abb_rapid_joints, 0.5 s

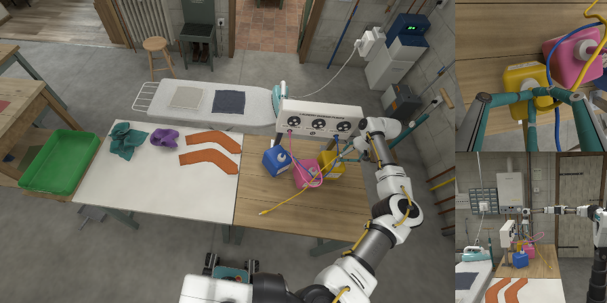R joints 84 48 -85 52 96 -84 -52, 682 -487 188, 5 17 -98, 55 82 17, 3, tips 0 -3 198, 8 3 199, -11 8 200. Torso joints 460. Base. Camera 46 2 1151, 52 8 -85, 15 -99 0
MoveAbsJ [84.1,47.6,-84.8,52.5,95.6,-84.4,-52.3], vmax, fine, tool0;
g_MoveTo 3.5;
Set_thumb [0.0,-2.5,197.9];
Set_index [7.8,3.0,199.3];
Set_middle [-10.8,8.2,200.1];
Set_torso [459.9];
Set_base [0.0,0.0,0.0];

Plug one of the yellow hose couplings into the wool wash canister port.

MoveAbsJ [84.8,47.5,-84.7,52.7,95.4,-86.0,-51.8], vmax, fine, tool0;
g_MoveTo 0.0;
Set_thumb [0.0,-1.4,197.1];
Set_index [0.4,-0.1,196.4];
Set_middle [2.2,-1.2,196.2];
Set_base [0.3,0.0,0.0];
